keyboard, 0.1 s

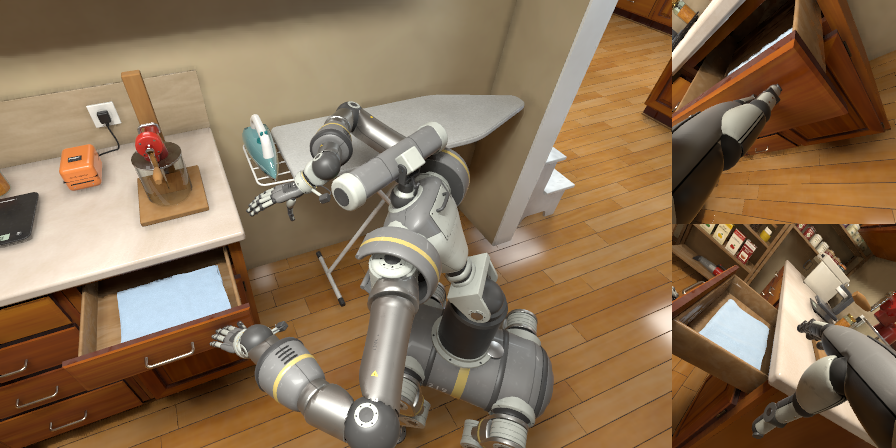R -161 777 804, -25 97 -5, -95 -26 -20, 81, tips 13 2 104, 22 116 87, 4 123 91, -14 117 87, -31 101 74. L -241 967 504, -1 100 0, 78 1 -62, 23, tips 47 -87 62, 21 -117 85, 3 -127 87, -15 -122 82, -34 -103 71. Camera 1768, 0 71 71, 100 0 0

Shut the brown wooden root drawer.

R> x1 L> a8 w22 z2 index 0 -1 -2
